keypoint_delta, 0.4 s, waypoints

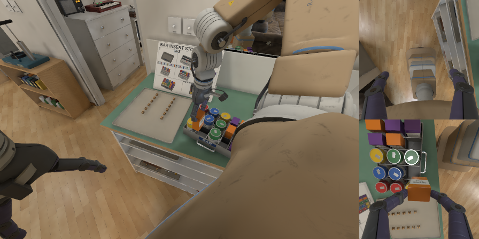R 79 413 400, 2 100 5, -55 5 -84, 43, tips 0 -30 146, 0 29 146. L -219 299 69, 0 100 0, 64 0 77, 126, tips 0 75 146, 0 -74 147. Base. Head -50 48. Camera 609, 0 75 67, 100 0 0

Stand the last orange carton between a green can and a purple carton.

R500499500492502487508500512t500510498i500486497 L500500500 B425464500
